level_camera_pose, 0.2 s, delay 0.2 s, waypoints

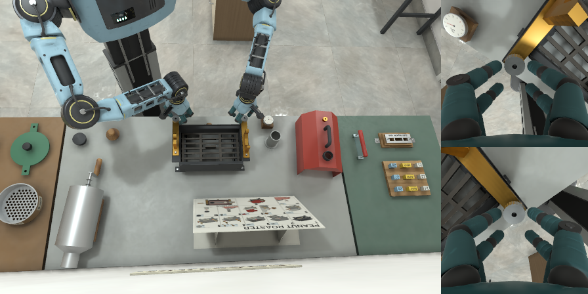R -87 1068 529, 0 100 0, -81 0 59, 34, tips 18 -25 131, 19 25 132, -19 23 131, -19 -24 131. L 167 1061 538, 0 100 0, -78 0 -63, 33, tips 19 25 131, 19 -25 131, -19 -24 131, -19 25 131. Base. Camera 2026, 7 93 35, 100 -8 0
R478767382500600500419500559034t500500500i500500500m500500500r500500500 L542765385500600500422500437033t500500500i500500500m500500500r500500500 B500500500

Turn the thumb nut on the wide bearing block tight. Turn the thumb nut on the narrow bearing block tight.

R477767383500600500403500525033t500499500 L540767383500600500452500412033t500501500
